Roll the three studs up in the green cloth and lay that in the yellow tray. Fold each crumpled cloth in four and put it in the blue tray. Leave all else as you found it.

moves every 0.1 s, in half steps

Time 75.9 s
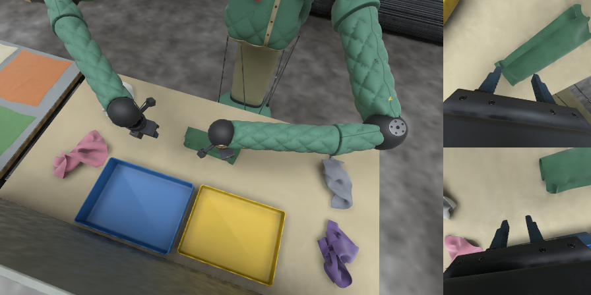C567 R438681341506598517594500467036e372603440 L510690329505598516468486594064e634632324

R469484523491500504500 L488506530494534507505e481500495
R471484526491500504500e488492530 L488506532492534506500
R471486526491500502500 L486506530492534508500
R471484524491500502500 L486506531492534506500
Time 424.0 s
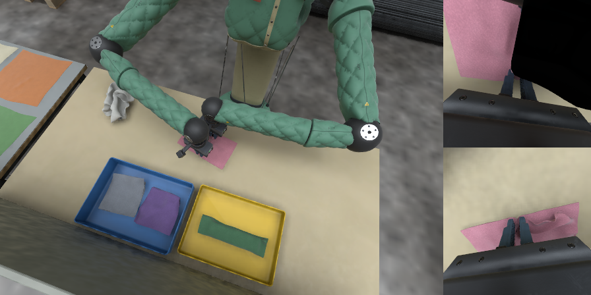C567 R486709331500600500416500555012e395647418 L500709353500600500416500554015e622641325

L501504502500500500500
hold
R502506500500500500495 L503504503500500500493
hold
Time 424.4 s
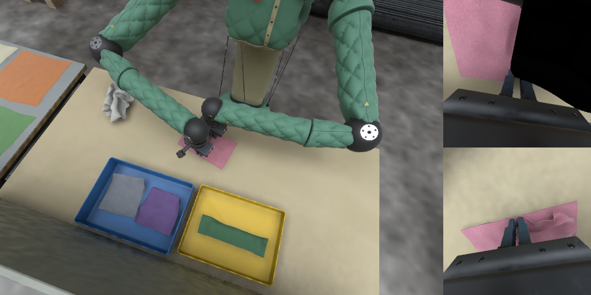C567 R486709331500600500416500555007e395647418 L500709353500600500416500554014e622641325

hold
hold
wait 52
R502488500 L501484502
R502468500 L501464502
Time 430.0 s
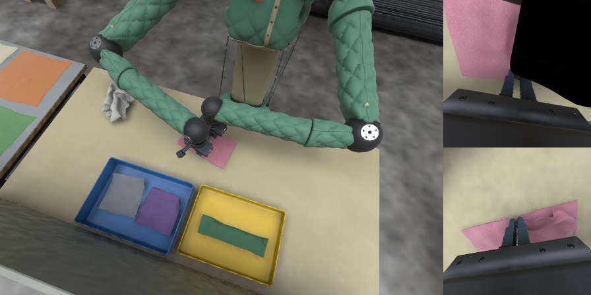C567 R486708331500600500416500555005e395646417 L500707353500600500416500554014e622640325

R501448502 L504448501
R501438504 L503440503e498470491
R501436502 L501436502e499466489
R502440500 L501440502
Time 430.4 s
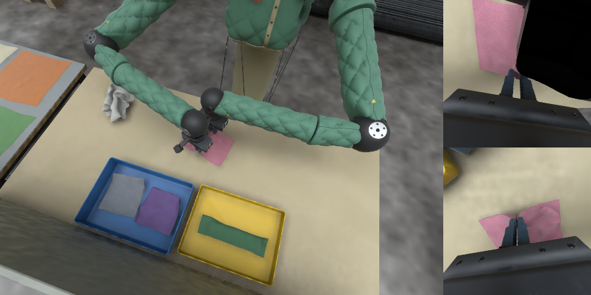C567 R486697331500600500416500555005e393641417 L500696353500600500416500554014e622634323

R500442498500502500500 L500444498500502500500
R499444498500504500500 L500444494500504500500
R495444495500506500500 L500444492500506500500
R493444494500506502500 L500444492500508500500
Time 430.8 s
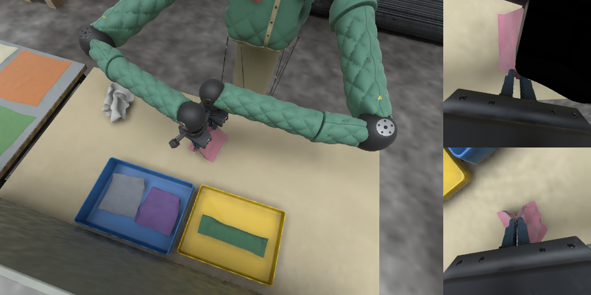C567 R484683330500600500418501557005e392637416 L500683352500600500418500557014e622628321

R493448494500508502500 L499448489500508500500
R492448492500510500500 L497448487500510500500
R485448486498514500500e498476491 L495450478498514500500e496464493
R480448482496520501500 L493450469496518501500e498466493
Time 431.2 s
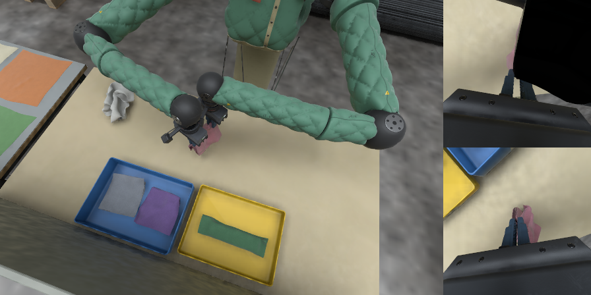C567 R481672327500600499424501565005e391631415 L499672347500600499424501565013e621621320

R475448477493522502500 L491448463493522502500e495468495
R475454477493522502500 L489454460493522502500
R477460478493522502500 L490458465494520500500
R482468483496518501500 L494470474494516500500
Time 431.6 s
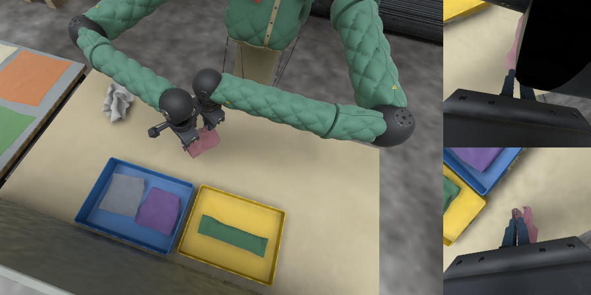C567 R476664322498600494435503576005e390627415 L496663339498600495435503576013e621614319

R492482492498508501500 L498482485496510501500
R500492498498502501500
hold
L503498503
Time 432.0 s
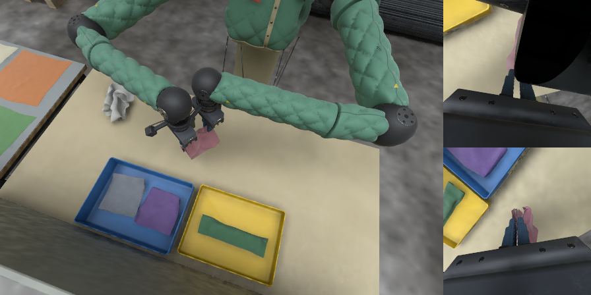C567 R475662321498600493437504578005e390626415 L496662338498600493437504578013e620612319

hold
hold
L503498503
hold
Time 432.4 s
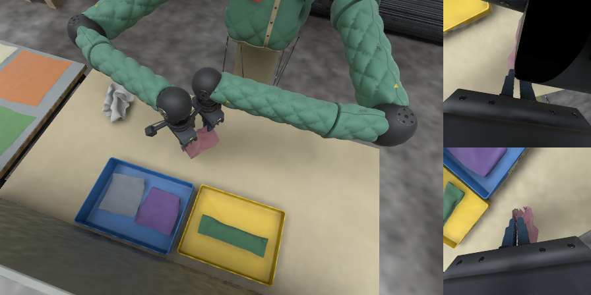C567 R475662321498600493437504577005e389626415 L496662338498600493437504578013e621612319

hold
hold
hold
hold
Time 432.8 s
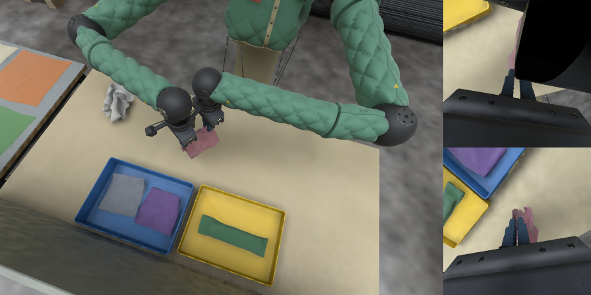C567 R475662321498600493437504577005e389626415 L496662338498600493437504578013e621612319

hold
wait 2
L503496503
hold
R497494497500504500500 L500494494498504500500
